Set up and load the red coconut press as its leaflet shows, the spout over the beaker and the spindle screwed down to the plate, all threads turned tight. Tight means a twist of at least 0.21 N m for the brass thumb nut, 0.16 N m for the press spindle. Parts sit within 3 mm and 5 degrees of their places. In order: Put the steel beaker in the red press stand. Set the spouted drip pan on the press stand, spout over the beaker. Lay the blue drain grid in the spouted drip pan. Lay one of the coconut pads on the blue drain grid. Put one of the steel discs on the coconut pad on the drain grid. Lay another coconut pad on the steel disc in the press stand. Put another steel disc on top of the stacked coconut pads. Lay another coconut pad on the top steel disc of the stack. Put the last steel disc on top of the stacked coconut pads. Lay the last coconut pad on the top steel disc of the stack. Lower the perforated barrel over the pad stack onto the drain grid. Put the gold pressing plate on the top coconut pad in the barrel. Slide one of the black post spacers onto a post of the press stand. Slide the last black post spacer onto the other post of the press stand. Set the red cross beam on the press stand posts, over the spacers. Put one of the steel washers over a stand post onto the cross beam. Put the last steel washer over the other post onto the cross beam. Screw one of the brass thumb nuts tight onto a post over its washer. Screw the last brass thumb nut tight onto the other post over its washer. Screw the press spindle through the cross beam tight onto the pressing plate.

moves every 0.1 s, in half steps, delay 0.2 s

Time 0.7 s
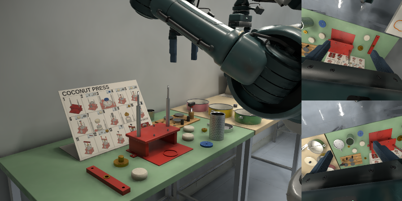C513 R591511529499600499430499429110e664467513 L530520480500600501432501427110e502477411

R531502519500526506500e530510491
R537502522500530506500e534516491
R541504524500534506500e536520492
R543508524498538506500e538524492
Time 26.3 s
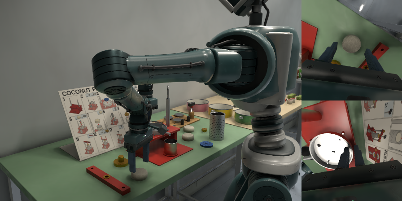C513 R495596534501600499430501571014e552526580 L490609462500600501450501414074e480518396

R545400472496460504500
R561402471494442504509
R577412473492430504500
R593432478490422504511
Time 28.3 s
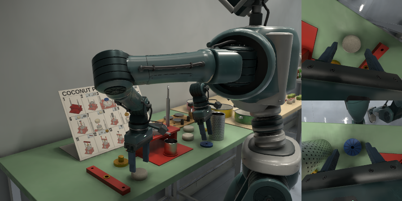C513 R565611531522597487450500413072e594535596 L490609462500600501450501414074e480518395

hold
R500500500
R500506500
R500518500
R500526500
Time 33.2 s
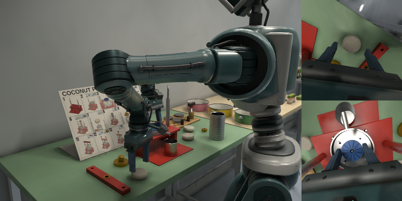C513 R505598523517597482429499430057e553533579 L490609462500600501450501414074e480518395

hold
R500500500500500500510
hold
hold
hold
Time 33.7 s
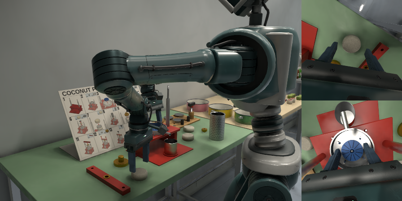C513 R505598523517597482429499430066e553533579 L490609462500600501450501414074e480518395

R502492498
R508478494
R525460481
R550446460502498502500
R570436451506494504500
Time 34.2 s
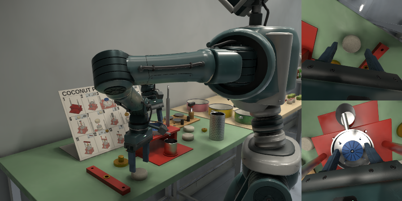C513 R506596523517597482429499430067e554532580 L490609462500600501450501414074e480518395

R586428458508490506500
R593428484508488508503
R597434518508486508500
R590454556508484508500
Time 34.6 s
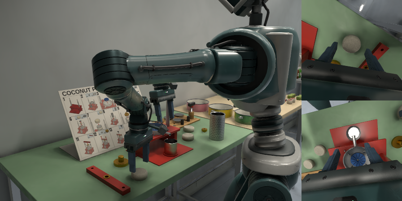C513 R519582514515598486432500427067e555527582 L490609462500600501450501414074e480518395

R572484589508484510500
R551518608508484510503
R531550609508486508500e623504537
R522576597508488508500
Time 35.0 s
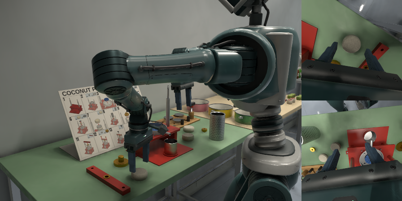C513 R537573524508599493441499420070e572521592 L490609462500600501450501414074e480518395

R519596577508490508500
R518608553506492506500
R513610533
R507594516
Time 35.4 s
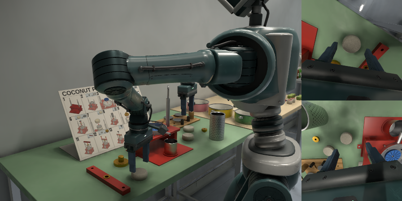C513 R543588544501600498448499415073e595524598 L490609462500600501450501414074e480518395

R502566506
R500536500
R500514500
hold
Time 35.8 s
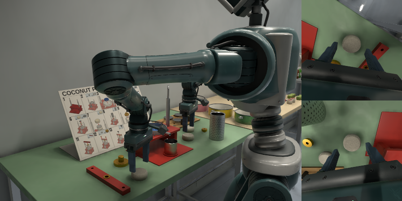C513 R545608549500600500450500414073e598531597 L490609462500600501450501414074e480518395

hold
hold
R500508500
R500520500
R500532498
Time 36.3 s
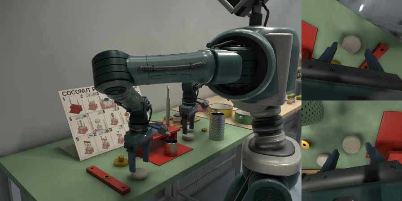C513 R545609549500600500449500414073e598532597 L490609462500600501450501414074e480518395

R500538500
R500532500
R500524500
hold
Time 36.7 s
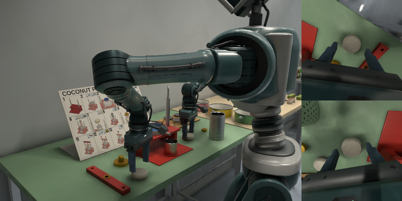C513 R545615549500600500449500414073e597534597 L490609462500600501450501414074e480518395

R500504500
hold
R500500500500500500480
hold
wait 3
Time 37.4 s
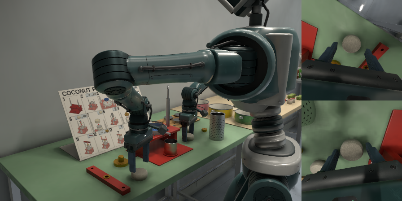C513 R545619549500600500449500414073e596535596 L490609462500600501450501414074e480518395

hold
hold
hold
hold
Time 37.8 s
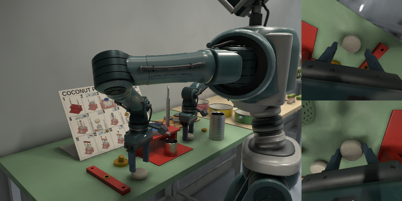C513 R545619549500600500449500414056e596535596 L490609462500600501450501414074e480518395

hold
R500484500
R500464500
R498430498
R494402494e506458508
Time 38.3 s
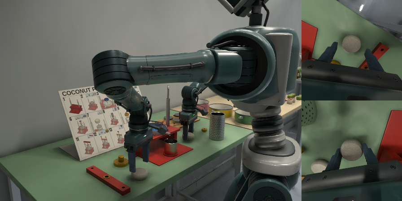C513 R545616549500600500449500414055e596535596 L490609462500600501450501414074e480518395

R491386488e498454508
R487380481e486454505
R479378473e466460501
R471382465
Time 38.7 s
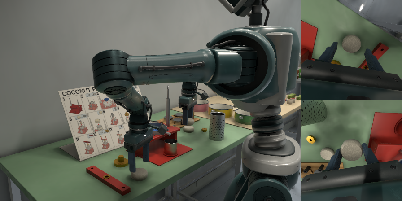C513 R544595547500600500450500414055e598527598 L490609462500600501450501414074e480518395

R466390451
R459398438
R445418430
R429442423e384464455
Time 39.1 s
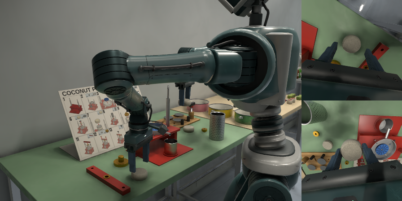C513 R538571538500600500450500414055e587519597 L490609462500600501450501414074e480518395

R415486426
R410528442
R415568468
R424592493
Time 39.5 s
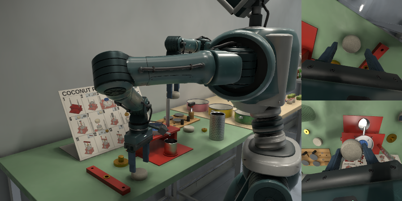C513 R522562523501600500450500414055e564513588 L490609462500600501450501414074e480519395

R437604513
R451600524
R471578521
R487552513
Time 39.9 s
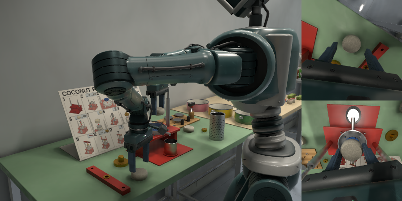C513 R507581522501600499450500414055e553521581 L490609462500600501450501414074e480519395

R498526506
hold
hold
hold
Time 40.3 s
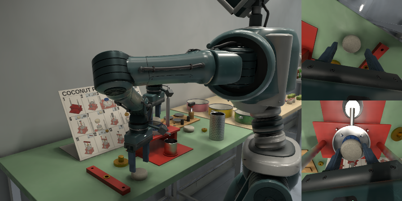C513 R504590524500600499450499414055e553527580 L490609462500600501450501414074e480519395

R500508500
R500514500
R500518500
R500518502
R500518500
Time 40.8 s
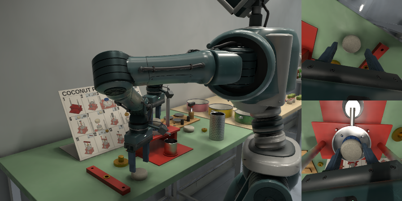C513 R504592524500600499450500414055e553528580 L490609462500600501450501414074e480519395

R500514500
R500508500
R500502500
hold
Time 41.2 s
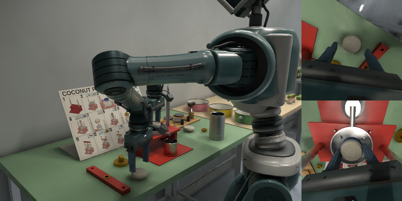C513 R504595524500600499449499414055e553530580 L490609462500600501450501414074e480519395

hold
R500502500500500500512
hold
hold
hold
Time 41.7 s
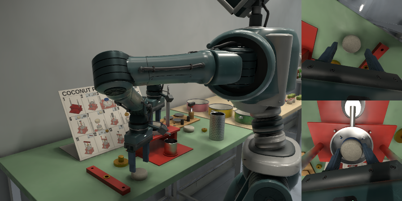C513 R504596524500600499449499414060e553530580 L490609462500600501450501414074e480519395

R500490500
R500476500
R496456508
R487438517
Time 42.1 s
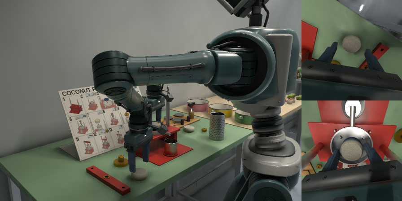C513 R504595524500600499450499414067e553530580 L490609462500600501450501414074e480519395

R486432545500508500500
R495438580500522500500e541458534
R508450606500536500500e560468543
R519464617500546500500e574482545
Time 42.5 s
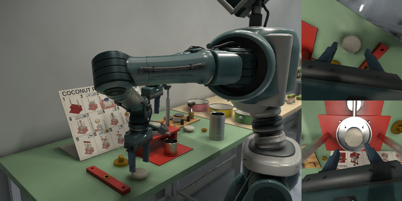C513 R502582531500600499446499416067e555524582 L490609462500600501450501414074e480519395

R527478619500554500500e578490541
R529484621500562500500e579494535
R531490619500566500500e577496529
R535498620500570500500e571496523
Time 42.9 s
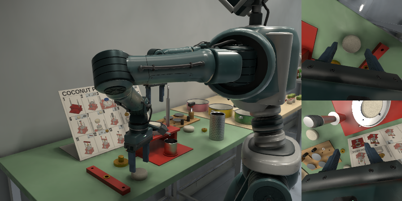C513 R506575556500600499420499440067e570519592 L490609462500600501450501414074e480518396

R539504618500572498500e565500517
R539508618500572498500e560502513
R541516616500572500500e560498511
R543522612502570500500e552504506
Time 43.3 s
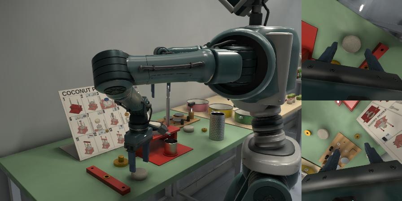C513 R514574582500600499401500489067e586518597 L490609462500600501450501414074e480518395

R545526612502566500503e546510504
R547534610500562500500e538510502
R550544604500558500500e530508501
R552554598502552500500
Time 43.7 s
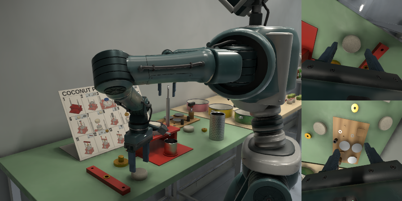C513 R523580606500600499408500539070e597519598 L490609462500600501450501414074e480518395

R552564592502540500500
R552572586500526500500
R549580572500514500500
R546584556
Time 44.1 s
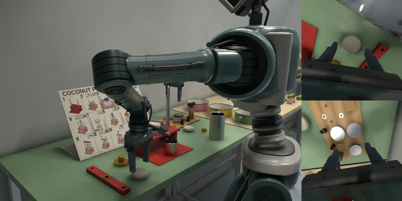C513 R534592627499600499427500568070e602522599 L490609462500600501450501414074e480518396

R533572533
R519556517
R506534506
hold
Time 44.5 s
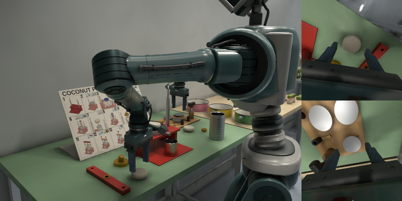C513 R543608637499600499430500571070e601527598 L490609462500600501450501414074e480518395

hold
hold
hold
R500510498
R500520498
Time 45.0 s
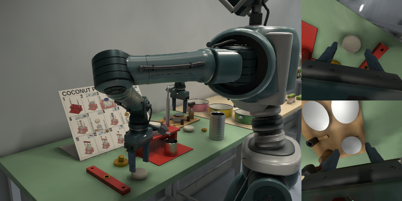C513 R543611638499600499430500571070e601529598 L490609462500600501450501414074e480518395

R500526498
R500524500
R500514500
hold
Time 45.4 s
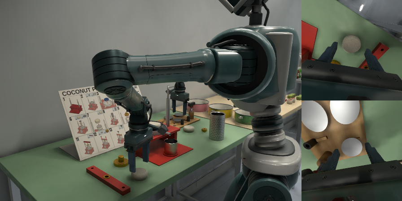C513 R543614638499600499430500571070e600530597 L490609462500600501450501414074e480518396

hold
R500500500500500500483
hold
hold
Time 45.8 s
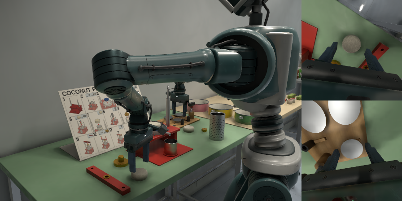C513 R543616637499600499430500571070e599531597 L490609462500600501450501414074e480518396

hold
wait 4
R496484504
R488466503
R469446487500496500500
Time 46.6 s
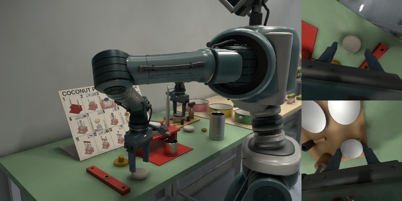C513 R543616638499600499430500571056e599531597 L490609462500600501450501414074e480518396

R452434462500488500500
R439430435500474500500
R436436415500464500500e488474503
R438444405500454500500
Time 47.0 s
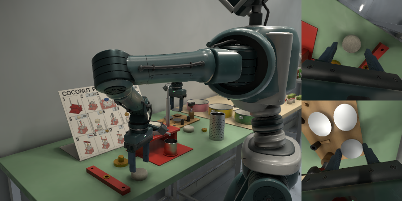C513 R537606634499600499427500568056e598528598 L490609462500600501450501414074e480518396

R440448399500448500500
R442454395498444500500
R443456391498440500500
R445460388500436500500
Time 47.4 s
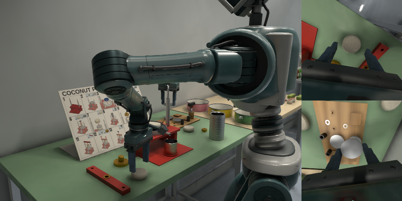C513 R524593615499600500409500541056e596523598 L490609462500600501450501414074e480518395

R447462386500434500500
R451466384500436500500e440488487
R455470386500438500500e441486485
R457472382498440500500e437490481
